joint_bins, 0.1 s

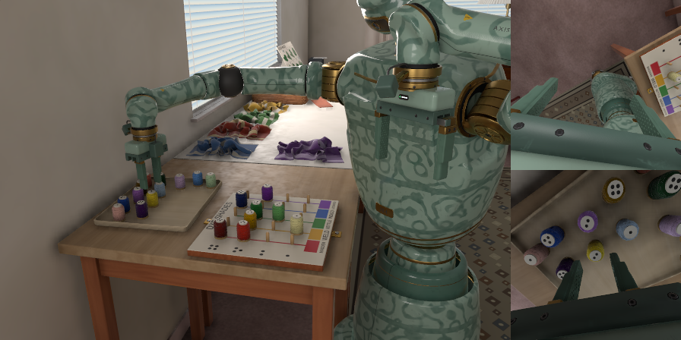R joints 107 47 -97 63 -118 102 -134, 637 -393 78, 0 0 -100, -88 -48 0, 42. L joints 149 62 -104 123 164 -125 105, 406 271 276, 0 0 -100, 0 -100 0, 110. Torso joints 187. Base. Camera 968 746 524, -47 -81 -35, -86 51 -3

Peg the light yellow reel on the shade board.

128 128 128 128 128 128 128 98 128 128 128 128 128 128 128 255 128 128 128 128
